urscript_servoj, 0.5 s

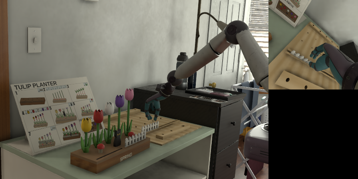R joints 18 44 17 88 -21 16 9, 668 -41 82, -4 0 -100, 100 1 -4, 16, tips 14 32 124, 24 62 125, 6 62 125, -10 40 66, -22 39 59. Torso joints 613. Base. Camera -197 1248 495, 60 -78 -17, -79 -61 5
servoj([0.3130, 0.7748, 0.2893, 1.5281, -0.3729, 0.2734, 0.1509])
rq_move(213)
set_thumb([0.014, 0.032, 0.124])
set_index([0.024, 0.062, 0.125])
set_middle([0.006, 0.062, 0.125])
set_ring([-0.010, 0.040, 0.066])
set_little([-0.022, 0.039, 0.059])
set_torso([0.613])
set_base([0.000, 0.000, 0.0000])

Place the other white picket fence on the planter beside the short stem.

servoj([0.3023, 0.7878, 0.2748, 1.5300, -0.3767, 0.2534, 0.1584])
set_little([-0.021, 0.039, 0.060])
